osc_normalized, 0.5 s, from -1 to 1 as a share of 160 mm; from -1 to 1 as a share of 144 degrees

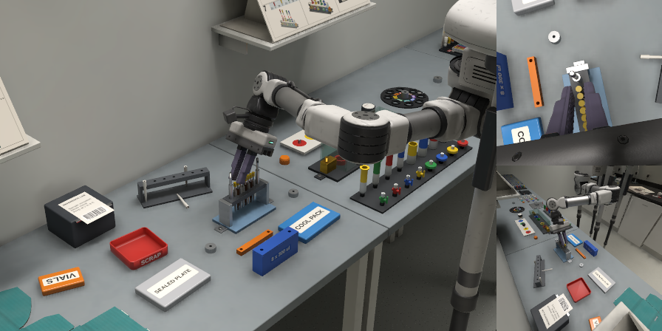R 632 349 120, 0 50 -86, 100 0 0, 14. Base. Camera -413 1424 1038, 59 -63 -51, -73 -68 0

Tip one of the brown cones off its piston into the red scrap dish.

[-0.001, 0.000, -0.003, 0.000, 0.000, 0.000, 1.00, 0.000, 0.000, 0.000]
